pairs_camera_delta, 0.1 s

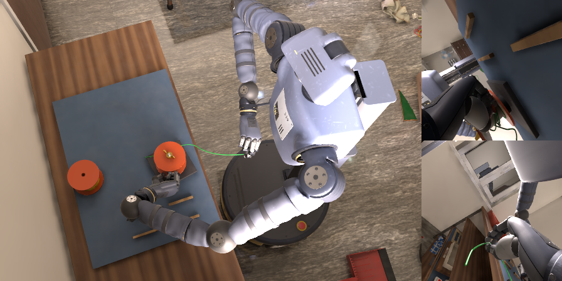R 133 46 1598, -24 84 49, 29 55 -79, 0, tips 15 40 124, 24 54 125, 6 55 125, -10 41 64, -21 39 58. L -148 109 1567, 5 -72 69, -93 -29 -24, 0, tips 21 -44 80, 17 -46 124, 6 -43 74, -10 -40 67, -22 -39 60. Base. Camera 2355, 1 -36 -93

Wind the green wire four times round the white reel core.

R: position x=+0 y=-1 z=+0 grip=+1 thumb thumb_x=+0 thumb_y=+2 thumb_z=+0 index index_x=+0 index_y=+0 index_z=+0 middle middle_x=+0 middle_y=-1 middle_z=-1 ring ring_x=+0 ring_y=+0 ring_z=+0 little little_x=+1 little_y=+0 little_z=-1 | L: position x=+0 y=-2 z=+1 thumb thumb_x=+0 thumb_y=+0 thumb_z=+0 index index_x=-1 index_y=-1 index_z=+0 middle middle_x=+0 middle_y=+0 middle_z=+1 ring ring_x=+0 ring_y=+0 ring_z=+0 little little_x=+0 little_y=+0 little_z=+0 | base forward=+0 left=+0 turn_left=+0.0
